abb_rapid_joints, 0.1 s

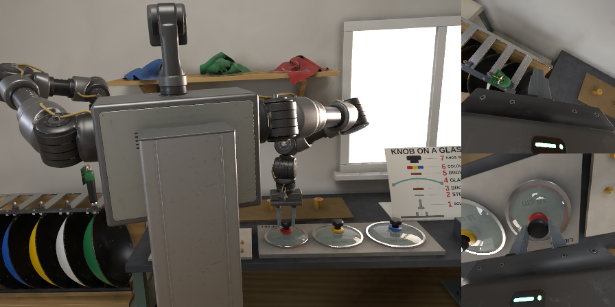R joints 79 63 -112 122 -64 -20 162, 354 -395 882, 0 0 -100, 29 96 0, 38. L joints 111 30 -107 113 -71 -30 -8, 632 201 1168, 70 1 -71, 1 -100 0, 0. Torso joints 832. Base. Camera -861 88 1497, 94 -22 -26, -24 -97 -5
T_ROB_R: MoveAbsJ [79.0,63.2,-112.3,121.5,-64.3,-20.4,161.7], vmax, fine, tool0;
T_ROB_R: g_MoveTo 38.4;
T_ROB_L: MoveAbsJ [111.4,29.8,-107.4,113.4,-71.1,-29.9,-8.2], vmax, fine, tool0;
T_ROB_L: g_MoveTo 0.0;
Set_torso [832.4];
Set_base [0.0,0.0,0.0];

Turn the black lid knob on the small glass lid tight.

T_ROB_R: MoveAbsJ [79.0,63.2,-112.3,121.5,-64.2,-20.4,161.4], vmax, fine, tool0;
T_ROB_R: g_MoveTo 28.9;
T_ROB_L: g_MoveTo 0.4;
